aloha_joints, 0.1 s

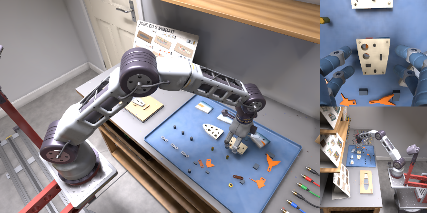R joints 41 46 75 0 59 -40, 823 -437 42, -1 0 -100, 100 0 -1, 68, tips 18 -42 146, 18 42 147, -18 42 147, -18 -42 146. Torso joints 303. Base. Camera 290 -616 806, 44 54 -72, 70 -71 -9
[0.707, 0.795, 1.317, -0.002, 1.036, -0.705, 0.54, 0.018, -0.042, 0.146, 0.018, 0.042, 0.147, -0.018, 0.042, 0.147, -0.018, -0.042, 0.146, 0.303, 0.000, 0.000, 0.000]

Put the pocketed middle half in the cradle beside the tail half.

[0.706, 0.806, 1.333, -0.002, 1.002, -0.704, 0.54, 0.018, -0.042, 0.146, 0.018, 0.042, 0.147, -0.018, 0.042, 0.147, -0.018, -0.041, 0.146, 0.303, 0.000, 0.000, 0.000]
